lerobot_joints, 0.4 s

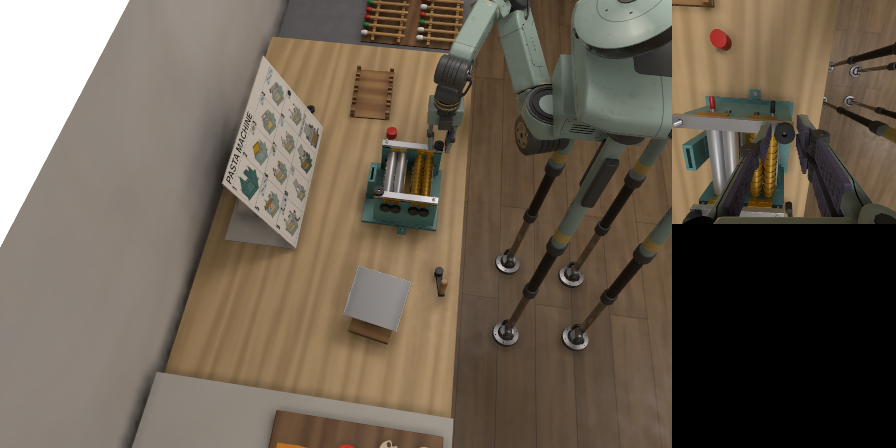R joints 70 118 -55 134 -46 93 160, 484 55 146, 0 0 -100, -100 -7 0, 31. Torso joints 548. Base. Camera 561 1107 1387, 10 -52 -85, -99 -16 -2
{"j1.pos": 70.4, "j2.pos": 118.0, "j3.pos": -55.0, "j4.pos": 133.8, "j5.pos": -46.4, "j6.pos": 92.5, "j7.pos": 159.6, "grip.pos": 26, "t1.pos": 548.2, "forward.pos": 0.0, "left.pos": 0.0, "turn_left.pos": 0.0}

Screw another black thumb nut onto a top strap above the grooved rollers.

{"j1.pos": 61.9, "j2.pos": 107.1, "j3.pos": -52.5, "j4.pos": 134.1, "j5.pos": -51.0, "j6.pos": 102.4, "j7.pos": 125.0, "grip.pos": 26, "t1.pos": 549.1, "forward.pos": 0.1, "left.pos": 0.2, "turn_left.pos": 0.0}
